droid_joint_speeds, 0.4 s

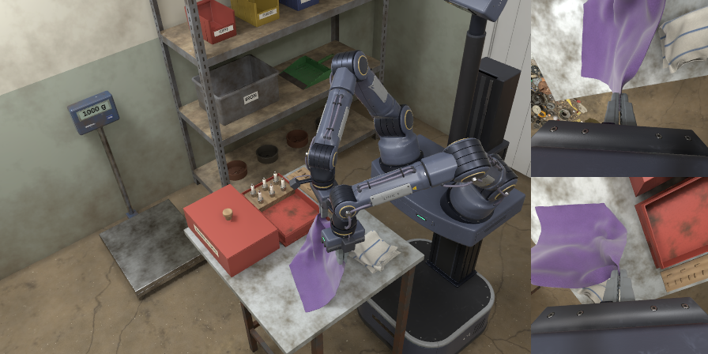R joints -22 38 0 87 -21 65 52, 493 -69 171, 1 0 -100, -33 -95 0, 2. L joints -6 46 16 70 -32 72 -76, 572 106 169, 3 -1 -100, -96 27 -3, 2. Torso joints 499. Base. Camera 1198 813 1301, -38 -66 -65, -82 57 -9

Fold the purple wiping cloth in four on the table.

[0.04, -0.31, 0.14, -0.04, 0.01, 0.36, -0.54, 1.00, -0.14, -0.43, -0.02, 0.27, 0.15, 0.22, 0.48, 1.00, 0.000, 0.000, 0.000, 0.000]
